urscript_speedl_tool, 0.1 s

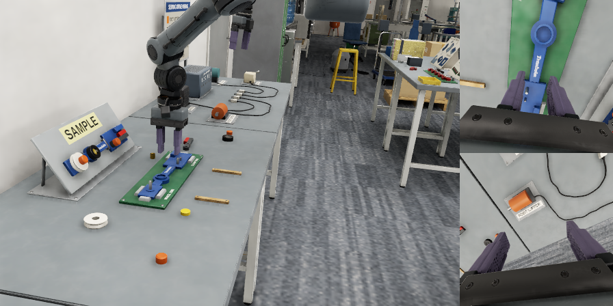R 51 202 1926, -9 100 -2, 51 6 86, 94. L -149 427 1205, 0 100 0, -98 0 19, 37. Base. Camera 508, 2 33 94, 100 -6 0

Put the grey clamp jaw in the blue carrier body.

speedl(in_tool([0.000, 0.000, 0.000, 0.00, 0.00, 0.00]), a=5) # right
rq_move(0) # right
speedl(in_tool([0.000, 0.000, 0.000, 0.00, 0.00, 0.00]), a=5) # left
rq_move(154) # left
set_base([0.000, 0.000, 0.00])
